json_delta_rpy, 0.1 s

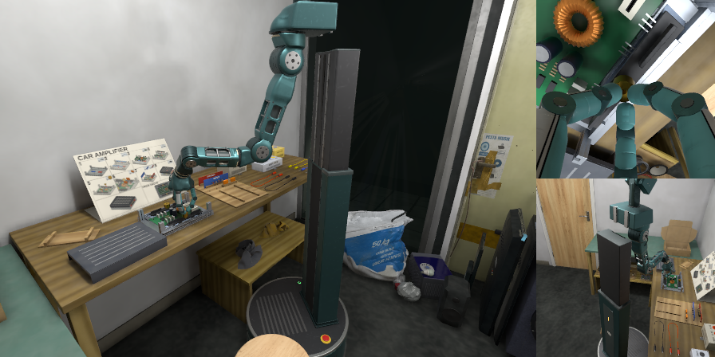R 499 7 906, -1 1 -100, -70 71 1, 9, tips 0 -13 153, 10 6 152, -12 7 153. Base. Camera 389 1072 1422, -20 -91 -35, -98 22 0

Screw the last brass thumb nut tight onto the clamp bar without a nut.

{"arm": {"position": {"x": 0.1, "y": -0.2, "z": -1.1}, "rotation": {"roll": -0.1, "pitch": -0.4, "yaw": 11.5}}}
